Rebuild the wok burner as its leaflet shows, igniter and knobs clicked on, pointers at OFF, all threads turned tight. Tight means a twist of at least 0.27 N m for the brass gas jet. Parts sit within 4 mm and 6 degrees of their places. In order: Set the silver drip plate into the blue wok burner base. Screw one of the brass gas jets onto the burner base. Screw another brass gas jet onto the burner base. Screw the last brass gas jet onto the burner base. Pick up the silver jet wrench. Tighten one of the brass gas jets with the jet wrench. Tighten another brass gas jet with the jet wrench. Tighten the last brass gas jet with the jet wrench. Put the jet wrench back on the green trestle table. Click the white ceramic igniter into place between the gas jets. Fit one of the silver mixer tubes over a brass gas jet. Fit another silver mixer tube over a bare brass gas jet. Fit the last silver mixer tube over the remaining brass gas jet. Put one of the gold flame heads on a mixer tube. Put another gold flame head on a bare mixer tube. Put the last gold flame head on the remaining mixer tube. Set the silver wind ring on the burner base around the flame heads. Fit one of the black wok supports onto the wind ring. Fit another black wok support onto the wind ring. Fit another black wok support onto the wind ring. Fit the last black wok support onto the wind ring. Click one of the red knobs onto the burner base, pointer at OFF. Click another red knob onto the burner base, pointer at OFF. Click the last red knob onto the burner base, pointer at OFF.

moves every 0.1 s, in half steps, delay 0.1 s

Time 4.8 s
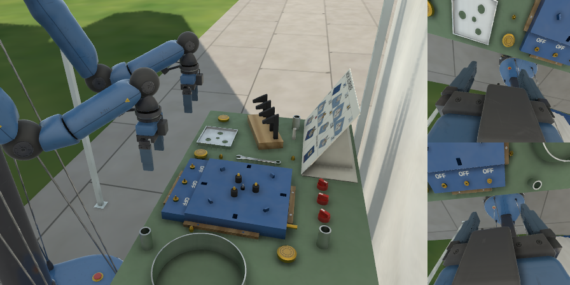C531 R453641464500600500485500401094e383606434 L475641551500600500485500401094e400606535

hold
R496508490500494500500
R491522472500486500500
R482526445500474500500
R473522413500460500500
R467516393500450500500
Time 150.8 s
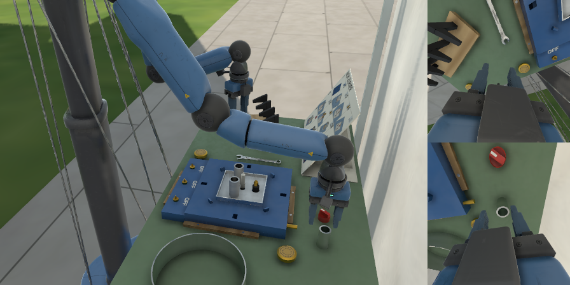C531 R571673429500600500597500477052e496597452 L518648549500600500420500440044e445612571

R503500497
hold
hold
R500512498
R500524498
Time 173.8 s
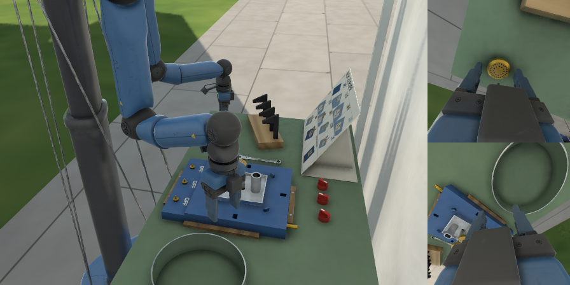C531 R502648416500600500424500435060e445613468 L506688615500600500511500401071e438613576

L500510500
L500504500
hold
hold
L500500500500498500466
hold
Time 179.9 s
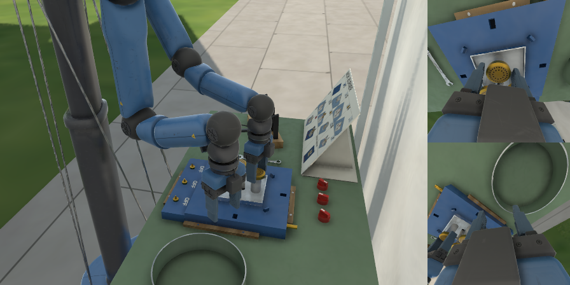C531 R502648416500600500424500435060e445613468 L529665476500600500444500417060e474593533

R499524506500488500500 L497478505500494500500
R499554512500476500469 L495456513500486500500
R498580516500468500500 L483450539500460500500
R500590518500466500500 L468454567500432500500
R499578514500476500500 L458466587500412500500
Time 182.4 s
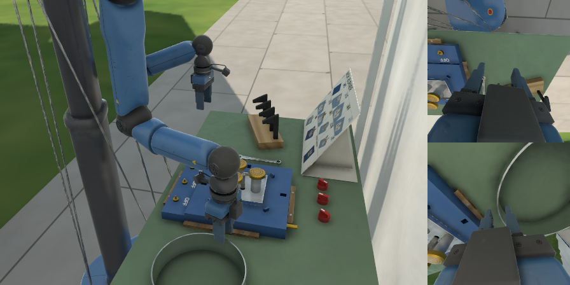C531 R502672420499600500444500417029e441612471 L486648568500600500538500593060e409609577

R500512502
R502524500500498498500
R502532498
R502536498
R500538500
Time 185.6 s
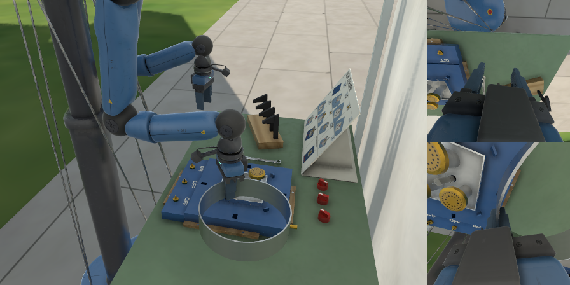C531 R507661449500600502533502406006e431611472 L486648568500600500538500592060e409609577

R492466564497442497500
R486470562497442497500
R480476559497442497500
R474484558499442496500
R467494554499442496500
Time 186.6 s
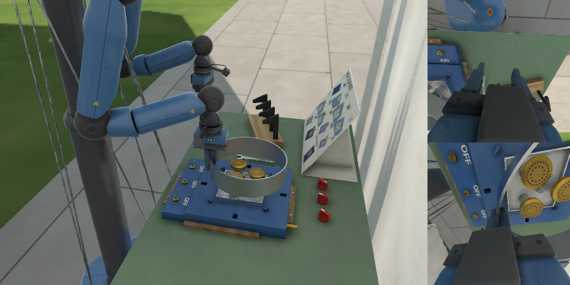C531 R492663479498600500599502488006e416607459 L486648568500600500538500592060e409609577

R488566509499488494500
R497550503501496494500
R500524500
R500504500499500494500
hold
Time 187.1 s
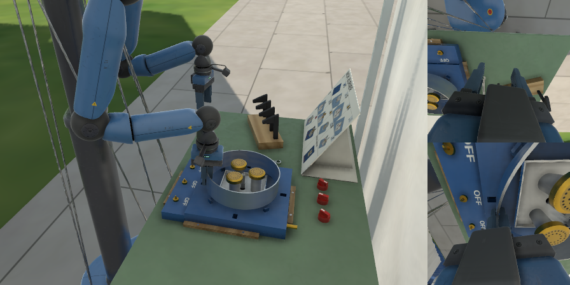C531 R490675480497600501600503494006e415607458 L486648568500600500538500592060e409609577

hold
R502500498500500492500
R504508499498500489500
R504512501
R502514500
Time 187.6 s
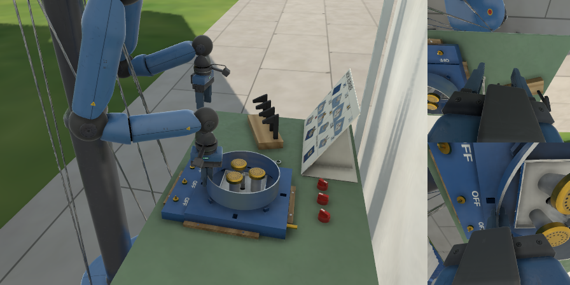C531 R490677480500600499600500494006e415606457 L486648568500600500538500592060e409609577

R502510500502500492500
R500504500
hold
R502496500
R502496500
hold
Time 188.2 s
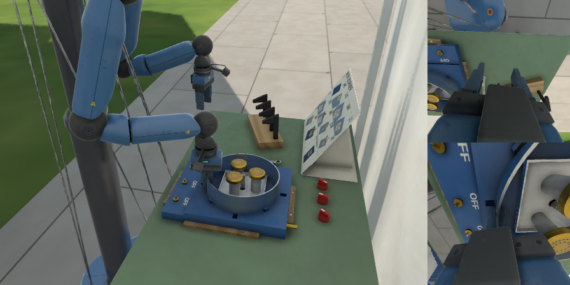C531 R490680480501600501600499494006e414606457 L486648568500600500538500592060e409609577

R500500500498500500511
hold
hold
hold
hold
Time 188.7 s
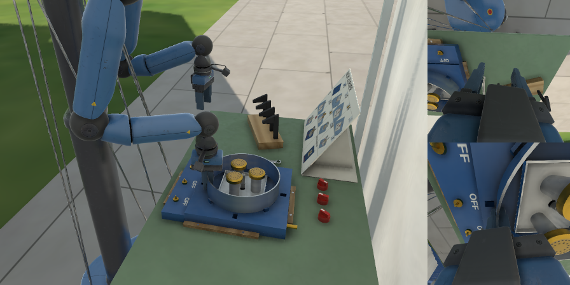C531 R490680480500600500600500494017e415607457 L486648568500600500538500592060e409609577

hold
hold
hold
R502474500500500498500
R502444502500498498500
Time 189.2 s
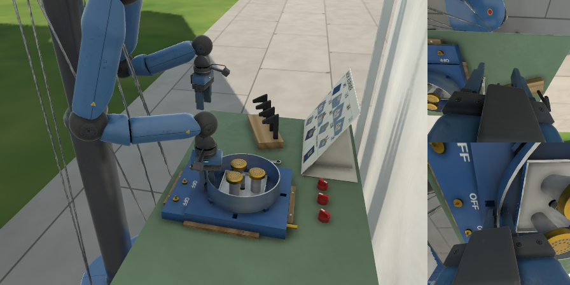C531 R490679480501600500600499494017e415606457 L486648568500600500538500592060e409609577

R506418510500494498500
R514402518500490500523
R526408531500482502500
R537424545500472502500
R552450561500462500500
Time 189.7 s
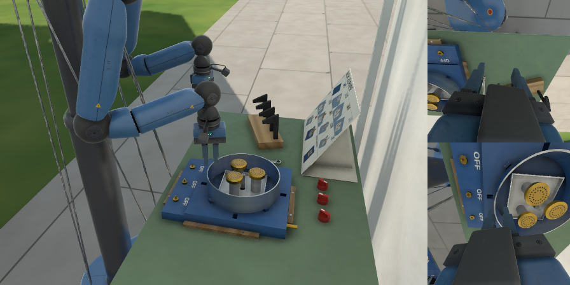C531 R494656485502600500600498505027e418608456 L485648568500600500538500592060e409609577

R563474574500454500500
R571488586500446502500
R575492591500442502500
R577494594500442500500
R575494593502444500500
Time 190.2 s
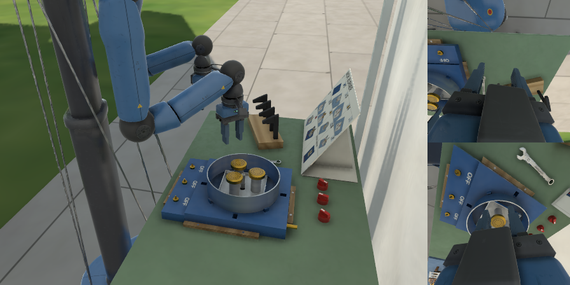C531 R515650510501600500582499557040e450613469 L486648568500600500538500592060e409609577

R575494591500444500500
R575496591500442498500
R577496592500442498500
R577496592500442498500
R575494593501442496500
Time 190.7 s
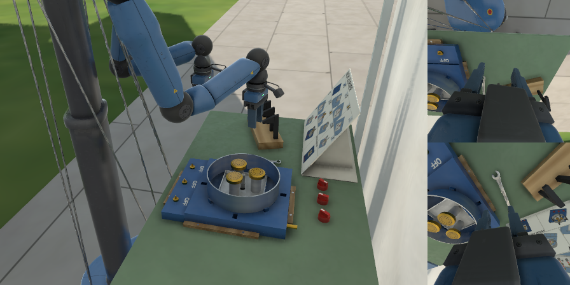C531 R534649533501600500545500589040e469608484 L486648568500600500538500592060e409609577

R575496591501444496500
R572500586501446496500
R566506577501452496500
R549514556501464496500
R529518533503478497500
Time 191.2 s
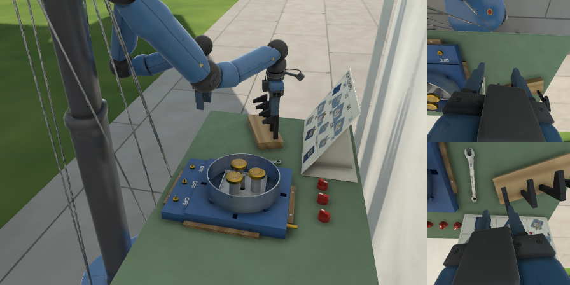C531 R554650558503600500494500600040e492590506 L486648568500600500538500592060e409609577

R513514513503490497500
hold
hold
hold
R501512506
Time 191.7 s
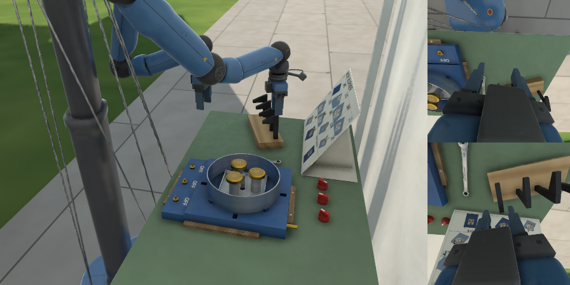C531 R556652560504600502489499599040e493589507 L486648568500600500538500592060e409609577

R501526513498502500500
R502536509
R500540502
R500528500
R500512500
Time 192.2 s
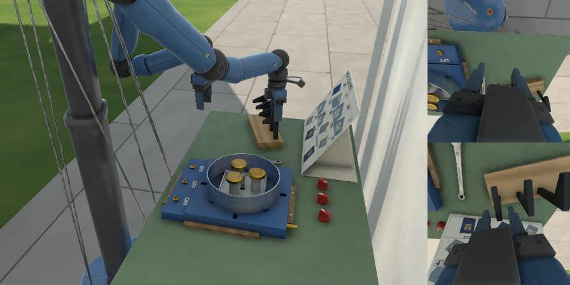C531 R556661562504600501490500599040e495586509 L486648568500600500538500592060e409609577

hold
hold
R500500500500500500460
hold
hold
hold
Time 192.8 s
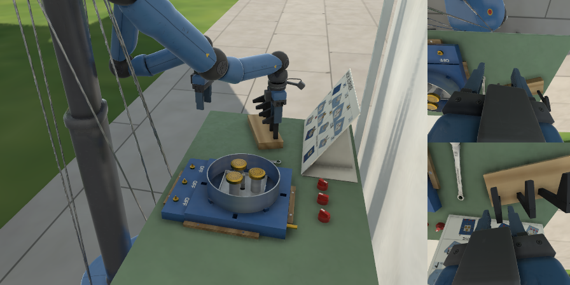C531 R556661562505600501490500599026e495586509 L486648568500600500538500592060e409609577

hold
hold
hold
hold
R498476500
R498454498502500500500
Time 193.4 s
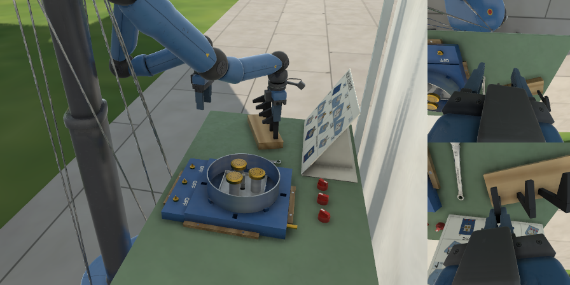C531 R556659561505600501490500599012e494587509 L486648568500600500538500592060e409609577

R503452488502504500500
R507464471500510500500
R511474441500520502500
R516480411500530502500
R513486388500538502500
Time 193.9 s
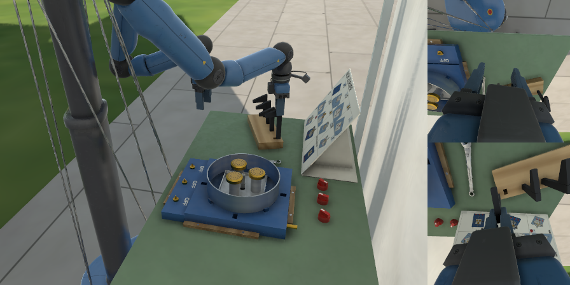C531 R559650549504600501505499600012e492593500 L486648568500600500538500592060e409609577

R507488379500540502500
R504490376500542502500
R500492377500542502500
R495492378502542502500
R491492377502542502500
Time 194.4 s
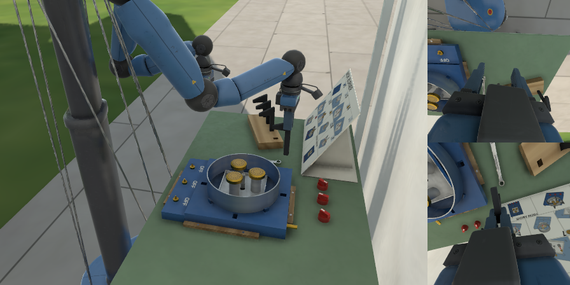C531 R560648518503600501540498592012e487601486 L486648568500600500538500592060e409609577

R489494376499542504500
R487496378499540504500
R485494378502540502500
R481494379500542500500
R477494378500542498500
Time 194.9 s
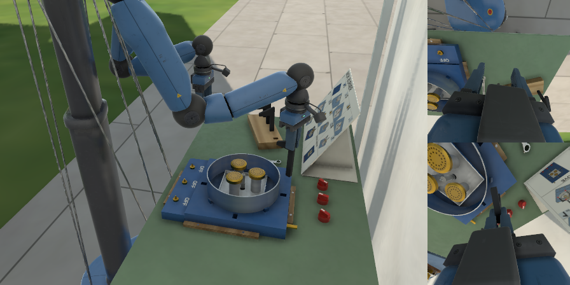C531 R556646484501600502572498569012e480606473 L486648568500600500538500592060e409609577

R472494381498542498500
R466496381498542498500
R461496382498542498500
R452496386498542498500
R440498396498540498500
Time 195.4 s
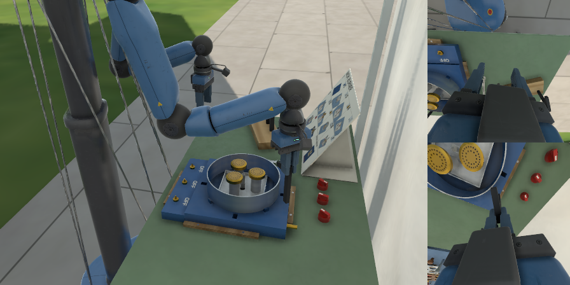C531 R547645451504600501594496535012e470610463 L486648568500600500538500592060e409609577

R429500418497538497500
R420498445497534497500
R416500481498532498500
R413502513498532500500
R414506544498534500500
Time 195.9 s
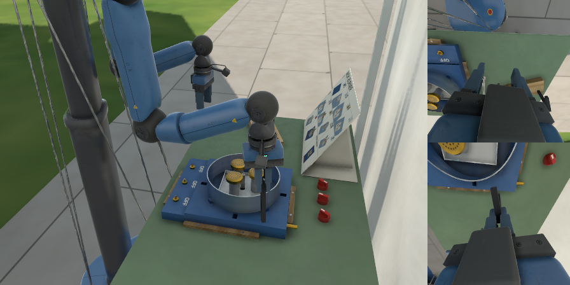C531 R523646436506600497600494498012e449613466 L486648568500600500538500592060e409609577

R422510562498534498500
R442518554498526498500
R465520537500516500500
R484512517502508500500
R497504503
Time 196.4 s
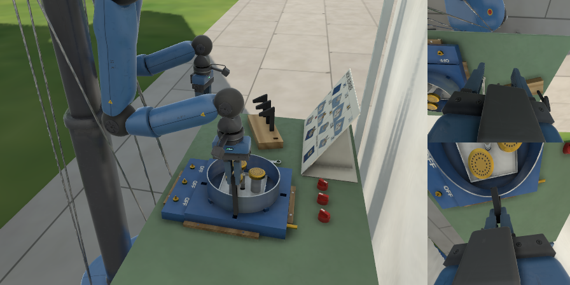C531 R509650448507600495597492477012e431611471 L485648568500600500538500592060e409609577

R502500500500500500500
hold
hold
hold
hold
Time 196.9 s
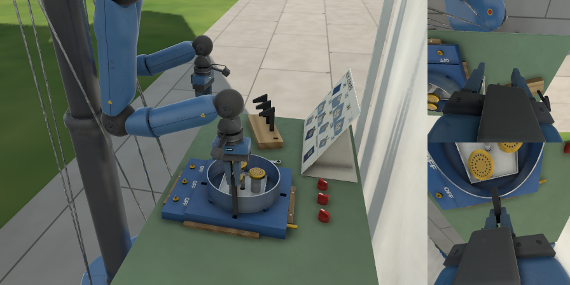C531 R510650448507600495597492477012e431611471 L486648568500600500538500592060e409609577

R498500500
R500506500
R500510500
R500508500500502502500
R498506500
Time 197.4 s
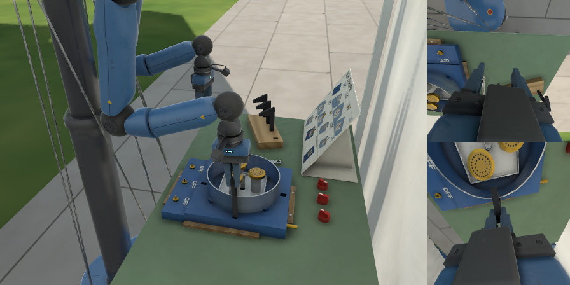C531 R510652448506600494597493476012e430611471 L486648568500600500538500592060e409609577

R497504503500500500500
R494500509
R494502509
R497504503
R500508502
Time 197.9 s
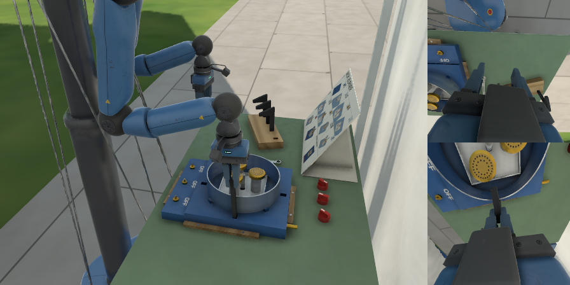C531 R509653449507600493597492476012e429611471 L486648568500600500538500592060e409609577

R502508500505500503500
R503506497507500504500
R503506497507500506500
R505506497
R505506497503500503500
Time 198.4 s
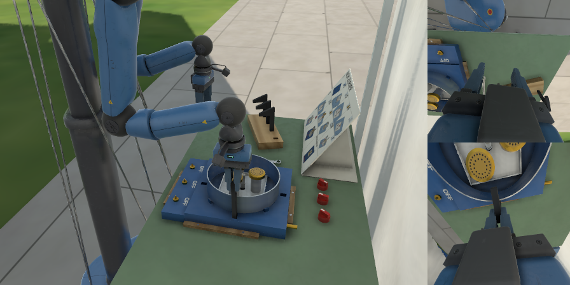C531 R510656448504600496597495476012e431611471 L486648568500600500538500592060e409609577

R505504497505500503500
R505506497505500503500
R505506497503500503500
R502506498503500503500
R502506498
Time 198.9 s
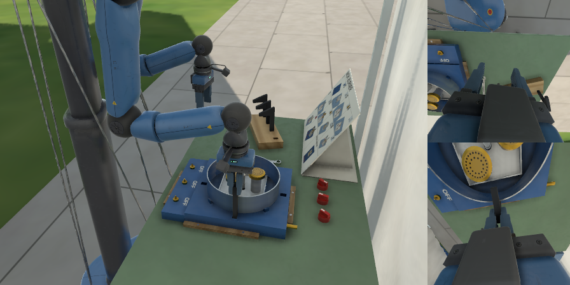C531 R511658447501600500597499476012e435612470 L486648568500600500538500592060e409609577

R500506500
hold
hold
hold
R500500500500500500512
hold
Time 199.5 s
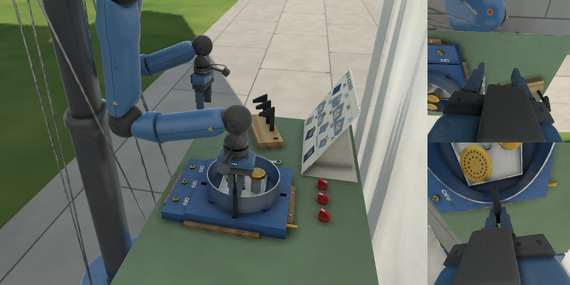C531 R511659447500600501597500476012e435612470 L486648568500600500538500592060e409609577

hold
hold
hold
hold
R500476500
R500454500
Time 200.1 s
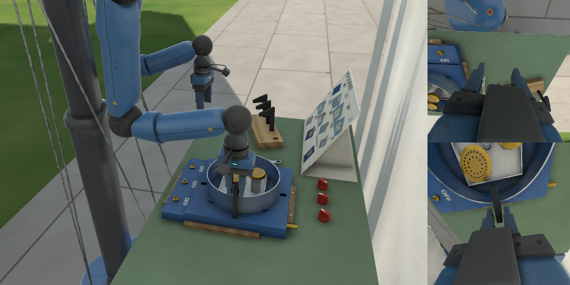C531 R511657447500600501597500476024e436612470 L486648568500600500538500592060e409609577

R500448500498500500500
R500454500
R500474500
R500492500
hold
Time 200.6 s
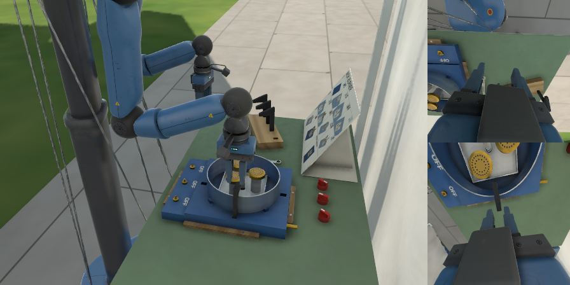C531 R511648447501600500597499476024e437612469 L486648568500600500538500592060e409609577

hold
B500500497
B500499489
B500497477
B500496465
B500495454
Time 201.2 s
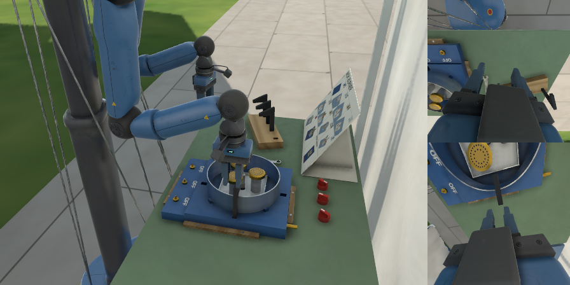C531 R506648441500600500595499470024e434612467 L489648563500600500544500590060e413609576

B500494445
B500494437
B499493431
B499492427
B500492425
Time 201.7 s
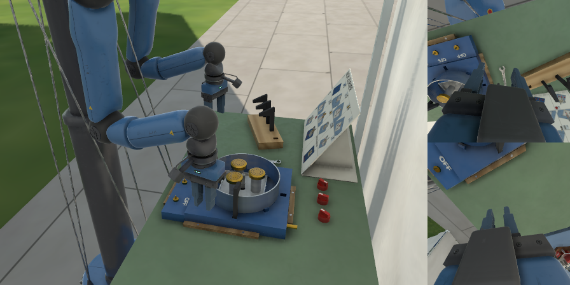C531 R484648418500600500585499447024e421612462 L498648541500600500565500576060e428609573

B500493426
B499493428
B499493432
B500494439
B500494447
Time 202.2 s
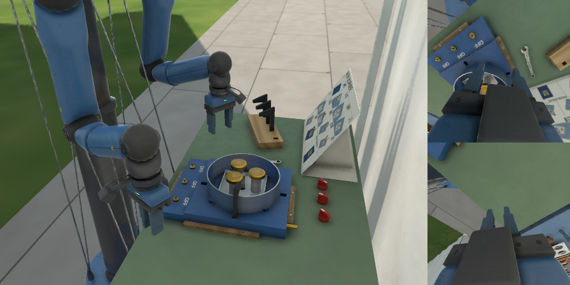C531 R455648400500600500568499426024e406612460 L501648515500600501583500556060e442609565

B500495456
B500497467
B500498479
B500499491
hold
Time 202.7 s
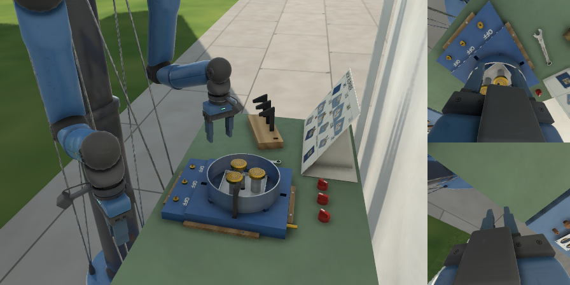C531 R442648396500600500559499419024e400612460 L500648505500600501588500547060e447609561

hold
hold
hold
hold
L521500514500490500479
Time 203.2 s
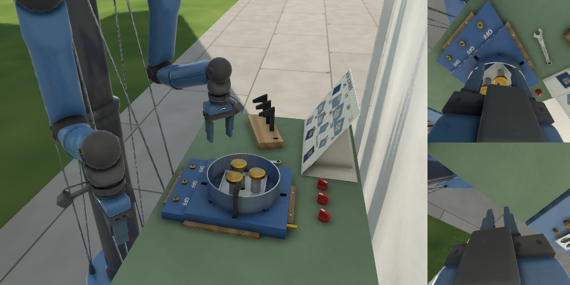C531 R443648396500600499559499419024e400612460 L500648505500600500588500547060e447609561

L545500536500480500500
L565500557500468500500
L576500576500460500500
L581500589502456499500
L578498597502454499500
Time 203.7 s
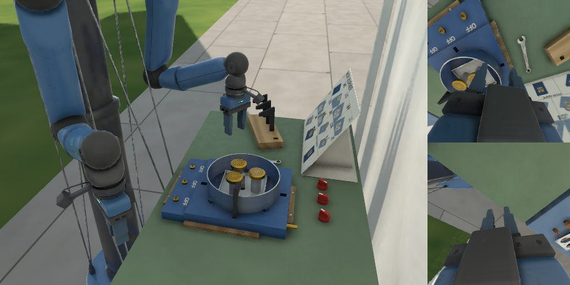C531 R443648396500600499559499419024e400612460 L516648519499600499573501569042e445610552

L572498603501454497500
L567500605501454497500
L565500606503454496500
L564500609503454496500
L564502609501454497500
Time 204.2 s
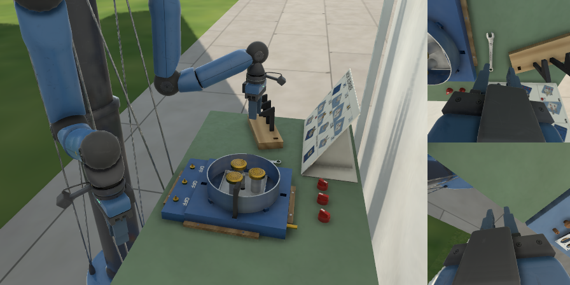C531 R443648396500600500559499419024e400612460 L535648547501600499536501593039e456612542

L563504607501454497500
L562506605503456496500
L560510597503458496500
L546514573503468496500
L531514547501480497500
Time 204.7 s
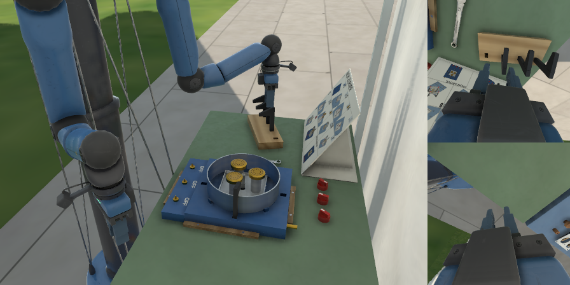C531 R443648396500600500559499419024e400612460 L551650575504600500496501600039e476612546

L516508523502490499500
L505502506502496499500
hold
hold
hold
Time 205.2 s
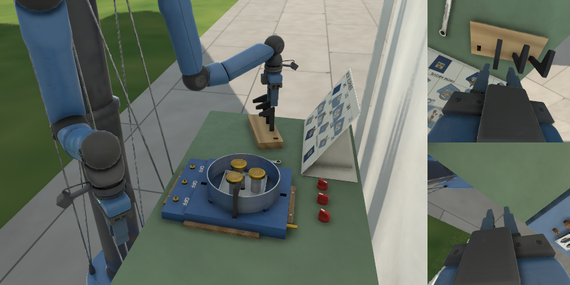C531 R443648396500600500559499419024e400612460 L554652579504600500489500599039e480611549

hold
L501512493
L502524486
L502536490
L501540497
L500528500
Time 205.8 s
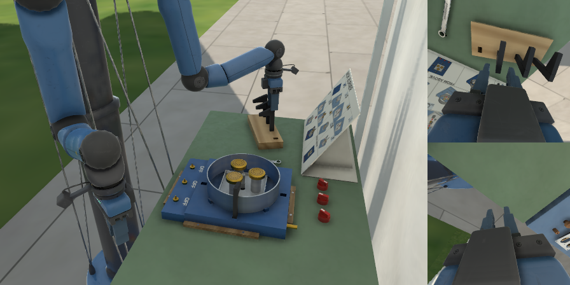C531 R443648396500600499559499419024e400612460 L555657578504600500489500599039e479611548

L500514500
L498506501
hold
hold
L500498500500500500460
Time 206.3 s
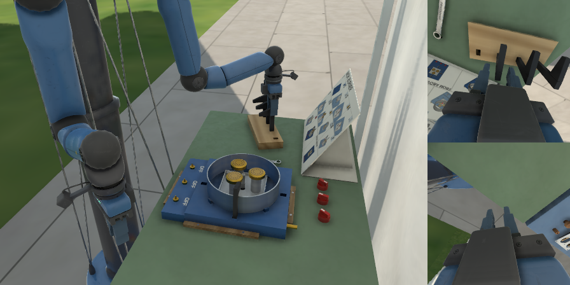C531 R443648396500600499559499419024e400612460 L555661578504600500489500599039e478612548

hold
hold
hold
hold
hold
hold
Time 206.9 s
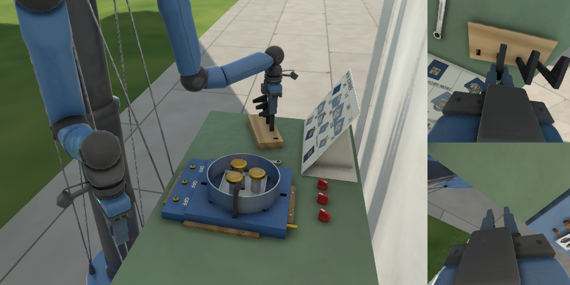C531 R443648396500600499559499419024e400612460 L555661578504600500489500599011e479612548

hold
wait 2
L500476500
L497454499500502500500
L497450490500508500500
L499458476501518502500
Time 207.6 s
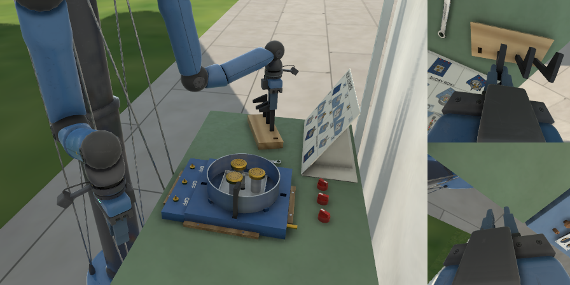C531 R443648396500600499559499419024e400612460 L554655577504600500491500600011e479612548

L499468449501538502500
L495476424500558500500
L484484407499572503500
L471486403499578503500
L452490405501582502500
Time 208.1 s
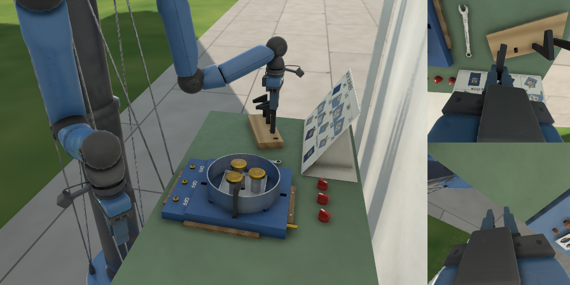C531 R443648396500600499559499419024e400612460 L551648556503600499547499588011e474612544

L439492414501582502500
L425494423501582502500
L418496431499582503500
L413496439499582503500
L409498443500582500500
